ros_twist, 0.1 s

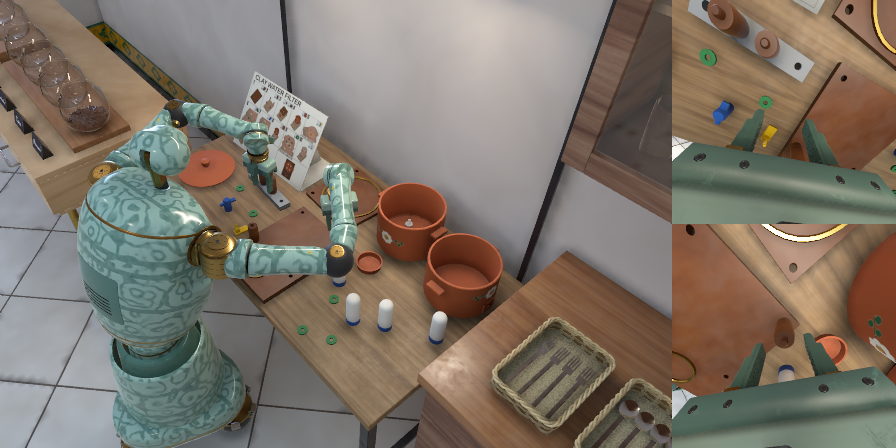R 567 -320 116, 0 0 -100, 75 -66 0, 54. L 537 -11 139, 0 0 -100, 3 -100 0, 54. Base. Camera -419 -1115 1429, 54 44 -72, 62 -78 -1

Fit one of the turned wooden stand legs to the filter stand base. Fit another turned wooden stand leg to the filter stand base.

right_twist: {linear: {x: 0.000, y: 0.000, z: 0.000}, angular: {x: 0.00, y: 0.00, z: 0.00}}
right_gripper: {position: 0.054}
left_twist: {linear: {x: 0.196, y: 0.102, z: -0.008}, angular: {x: -0.02, y: -0.03, z: 1.14}}
left_gripper: {position: 0.054}
cmd_vel: {linear: {x: 0.000, y: 0.000}, angular: {z: 0.00}}
